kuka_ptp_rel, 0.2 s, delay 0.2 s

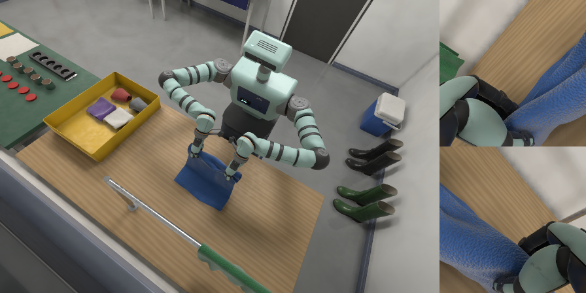R joints 102 52 -73 109 101 -101 113, 529 -72 962, -13 0 -99, 99 -1 -13, 11, tips 12 26 105, 18 49 106, 4 50 105. L joints 99 59 -72 111 101 -98 106, 532 108 963, -13 0 -99, -99 1 13, 14, tips 13 -23 105, 18 -49 106, 3 -50 105. Torso joints 177. Base. Camera 928 199 1832, -49 -20 -85, -53 84 10

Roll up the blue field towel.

R: PTP_REL {A1 -1.65, A2 -0.12, A3 -1.46, A4 2.47, A5 1.55, A6 0.67, A7 1.91}
R: GRIP(0.0)
L: PTP_REL {A1 -1.76, A2 -0.07, A3 -1.49, A4 2.28, A5 1.38, A6 0.54, A7 1.64}
L: GRIP(0.0)
